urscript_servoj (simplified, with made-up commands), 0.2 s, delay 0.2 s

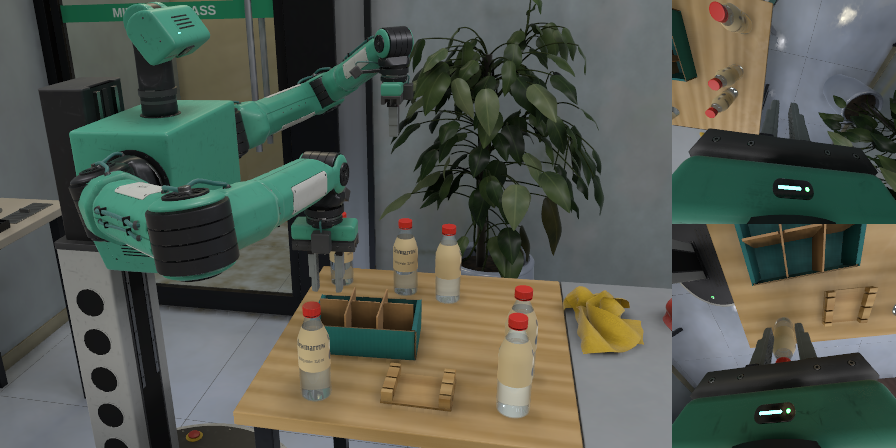R joints 103 45 -98 129 -82 86 -11, 428 -158 963, 0 -1 -100, 100 6 0, 32. L joints 100 70 -71 114 106 -115 49, 464 383 1121, 0 0 -100, -1 100 0, 15. Torso joints 576. Base. Camera 724 -1222 1493, -23 91 -35, 97 24 -4
right: servoj([1.7977, 0.7917, -1.7066, 2.2537, -1.4361, 1.4976, -0.1845])
right: rq_move(181)
left: servoj([1.7536, 1.2170, -1.2349, 1.9811, 1.8530, -2.0005, 0.8526])
left: rq_move(221)
set_torso([0.576])
set_base([0.000, 0.000, 0.0000])

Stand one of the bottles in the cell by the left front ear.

right: servoj([1.8539, 0.9849, -1.6821, 2.2923, -1.3666, 1.5684, -0.3325])
right: rq_move(135)
left: servoj([1.7514, 1.2171, -1.2366, 1.9807, 1.8501, -1.9985, 0.8511])
set_torso([0.577])
set_base([0.000, 0.000, 0.0002])
